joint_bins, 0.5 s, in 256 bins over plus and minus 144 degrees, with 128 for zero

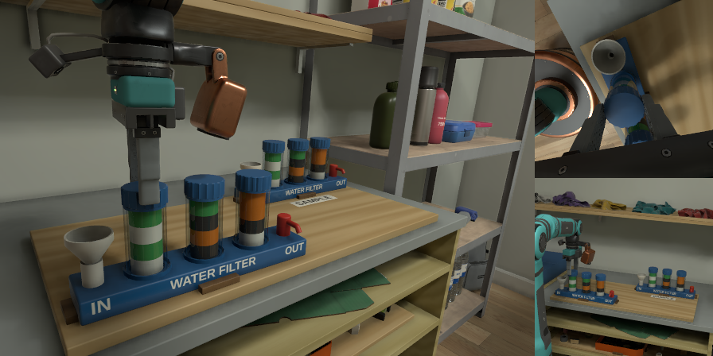R joints -2 -13 113 0 79 106, 521 18 150, 0 0 -100, 97 -24 0, 49. Camera 144 185 267, 70 -67 -25, -68 -73 5

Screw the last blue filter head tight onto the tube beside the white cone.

128 128 128 128 128 144 95
